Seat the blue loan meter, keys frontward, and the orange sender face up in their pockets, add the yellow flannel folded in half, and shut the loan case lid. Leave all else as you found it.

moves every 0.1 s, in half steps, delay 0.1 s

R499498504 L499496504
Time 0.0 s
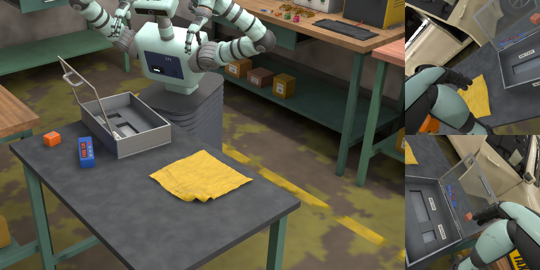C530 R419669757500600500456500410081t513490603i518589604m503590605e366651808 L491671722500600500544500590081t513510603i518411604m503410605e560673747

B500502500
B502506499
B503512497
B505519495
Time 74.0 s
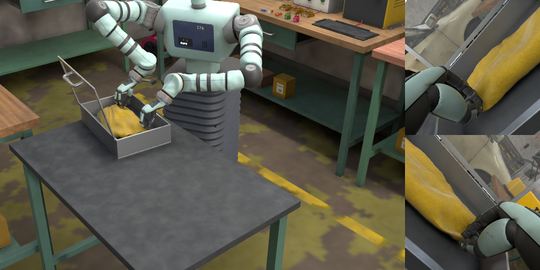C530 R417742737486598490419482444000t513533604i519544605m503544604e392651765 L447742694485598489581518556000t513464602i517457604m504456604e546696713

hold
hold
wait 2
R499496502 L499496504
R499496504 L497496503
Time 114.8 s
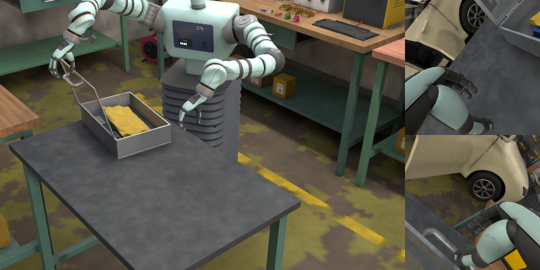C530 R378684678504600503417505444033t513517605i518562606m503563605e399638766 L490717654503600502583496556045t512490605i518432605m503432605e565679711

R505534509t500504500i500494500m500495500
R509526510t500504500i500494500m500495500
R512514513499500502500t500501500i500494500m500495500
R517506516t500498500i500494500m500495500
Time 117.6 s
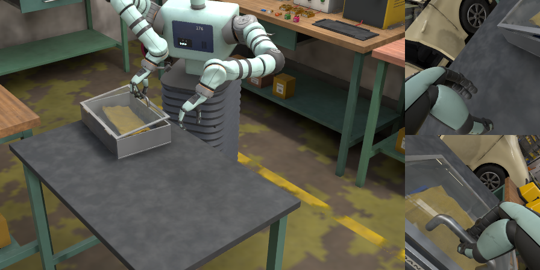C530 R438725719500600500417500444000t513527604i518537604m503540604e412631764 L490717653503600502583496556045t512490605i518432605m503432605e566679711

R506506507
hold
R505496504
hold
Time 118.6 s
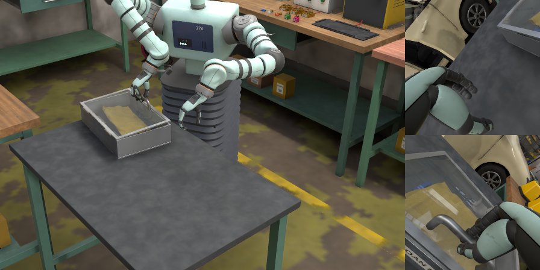C530 R438727720500600500417500444002t513525605i518539604m503540603e413632763 L490717653503600502582496556045t512490605i518432605m503432605e566679711

R507510505t500498499i500501500m500503500
R509518506t500495500i500505500m500508501
R507522505t500490501i499518499m500513501
R505522504t500493500i499520498m500514501
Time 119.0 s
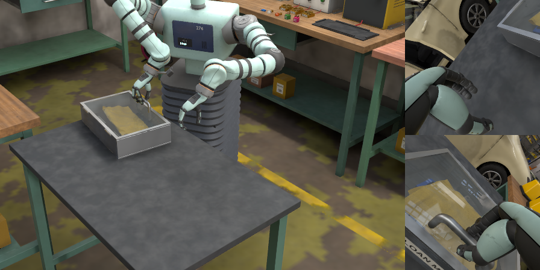C530 R440730720500600500417500444008t513523604i519543606m503544604e413634761 L490717654503600502583496556045t512490605i518432605m503432605e566679711

R502516501t500497500i499515497
R497508501t500502500i500506500m500505501
R497506503t500504500i500500501
Rt500507500i500502501m500501501
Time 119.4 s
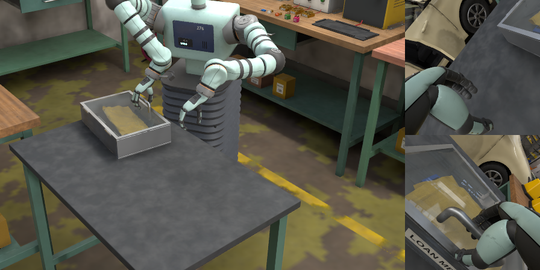C530 R441733720500600500417500444029t513516604i518560604m503557604e415637759 L491717654503600502582497556045t512490605i518432605m503432605e566679711

Rt500512498i500498500m500499500
Rt501516496i500495499m500497499 L497498501
hold
Rt500514497i500496500
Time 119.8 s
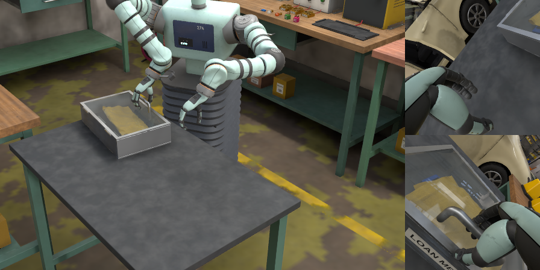C530 R441733721500600500417500444027t513518605i518559604m503556604e415637759 L491717654503600502583497556045t512490605i518432605m503432605e565680711

hold
R494504500500500500500t500512498i500499501m500501501
R494496500t500504499i500504501m500507501
R494486500t500491501i500515502m500517502
R494464500t500481500i500522501m500520502
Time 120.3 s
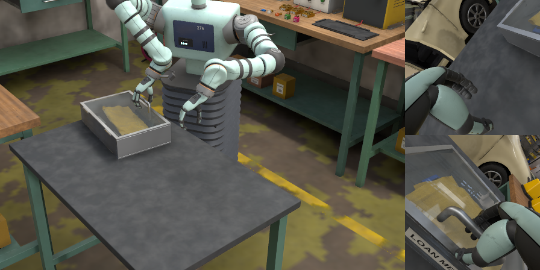C530 R441733721500600500417500444027t513518605i518558605m503557605e415637759 L491717654503600502583496556045t512490605i518432605m503432605e565680711

R496446505t500480500i500518500m500519500
R490434509i500510499
R478430511
R461434517
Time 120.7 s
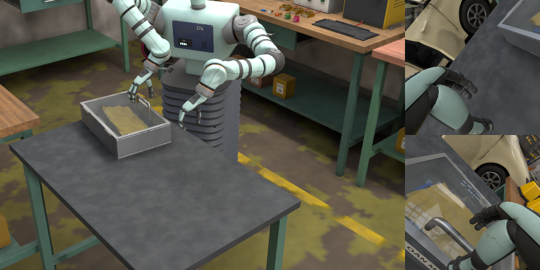C530 R439723721500600500417500444066t513500605i518580606m503579606e412629764 L490717654503600502583496556045t512490605i518432605m503432605e566679711

R444440521
R432446524
R429450527
R438458525
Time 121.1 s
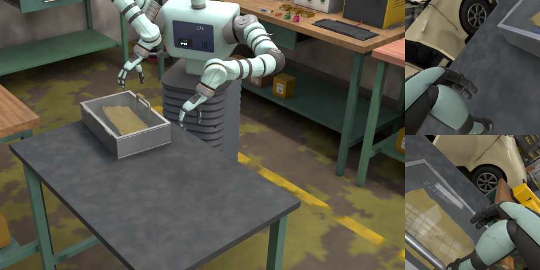C530 R428710725500600500417500444070t513499605i518581606m503581605e402621777 L491717654503600502583496556045t512490605i518432605m503432605e565679711

R454468518
R471478512
R486488507
hold
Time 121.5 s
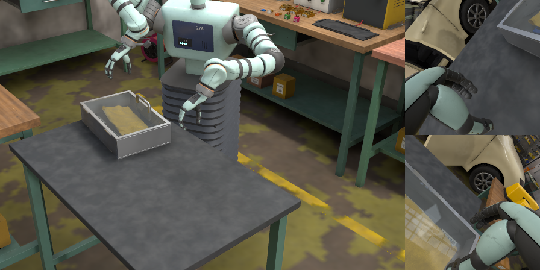C530 R417703729500600500417500444070t513498605i518581606m503581605e394618789 L490717654503600502582496556045t512490605i518432605m503432605e565679711

R499496502
R499496502
hold
hold
hold
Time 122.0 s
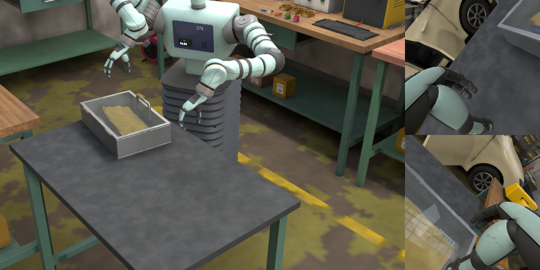C530 R417703729500600500417500444070t513498605i518581606m503581605e394618789 L490717654503600502583496556045t512490605i518432605m503432605e565679711

hold
R499498504
hold
hold
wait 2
